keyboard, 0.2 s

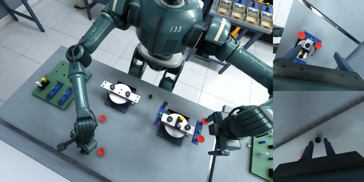R -205 714 65, -25 93 -27, -76 -1 65, 35. L 310 541 97, 1 100 1, -11 1 -99, 110. Base. Camera 757, 5 89 46, 100 -6 0

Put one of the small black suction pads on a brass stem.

R> f1
